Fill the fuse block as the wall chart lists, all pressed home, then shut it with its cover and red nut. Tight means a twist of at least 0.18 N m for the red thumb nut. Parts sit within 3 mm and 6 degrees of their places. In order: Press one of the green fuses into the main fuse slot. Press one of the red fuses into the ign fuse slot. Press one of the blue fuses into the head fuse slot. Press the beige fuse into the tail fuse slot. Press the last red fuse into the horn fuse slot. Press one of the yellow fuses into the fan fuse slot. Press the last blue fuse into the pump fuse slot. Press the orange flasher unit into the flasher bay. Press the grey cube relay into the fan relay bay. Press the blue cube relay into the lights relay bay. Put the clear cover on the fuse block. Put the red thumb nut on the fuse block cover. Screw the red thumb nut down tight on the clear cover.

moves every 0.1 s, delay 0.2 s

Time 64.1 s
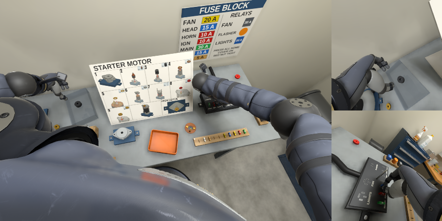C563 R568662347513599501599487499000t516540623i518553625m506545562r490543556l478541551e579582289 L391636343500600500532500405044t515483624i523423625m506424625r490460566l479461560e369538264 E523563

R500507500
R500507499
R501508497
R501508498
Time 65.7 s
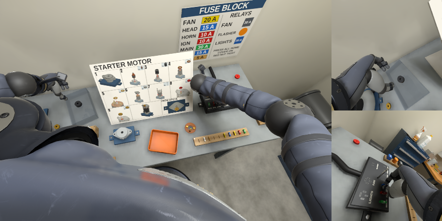C563 R567664348515599502599485498000t515542622i517555625m506545563r490543556l478541551e576584290 L391636343500600500532500405044t515483624i523423625m506424625r490460566l479461560e370538264 E523563

hold
hold
R498510500497499501500
R497509501495499501500e488508499
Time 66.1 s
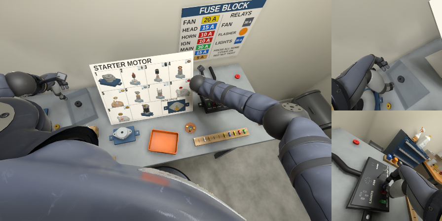C563 R567664348516599503599484498000t514544622i516556625m506545562r490543556l478541551e576586288 L391636343500600500532500405044t515483624i523423625m506424625r490460566l479461560e370537264 E523563

R497510500496500500500t508532480i510457471e488511497
R497511499499500499500e491510496
R497511498e494509496
R498512497499500500500e494509496
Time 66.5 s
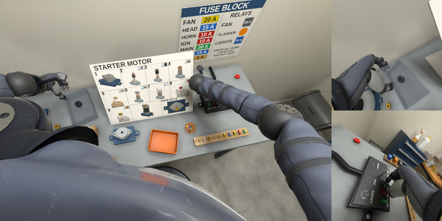C563 R567665348517599499599483499000t513548620i516559626m506545562r490543556l478541551e573588288 L391636343500600500532500405044t515483624i523423625m506424625r490460566l479461560e369538264 E523563

R499512497499500500500e494509496
Re496509495
hold
hold
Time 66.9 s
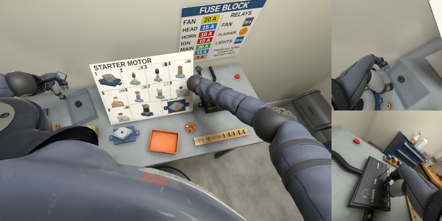C563 R566665348520598500598480498000t513550619i516561626m506545562r490543556l478541551e571590287 L391635343500600500532500405044t515483624i523423625m506424625r490460566l479461560e370537264 E523563

R499509498497500501500t508527483i510454473
R498506499495500500500t507525484i509456474
R498504500495500500500t507524485i509457475
R498503500
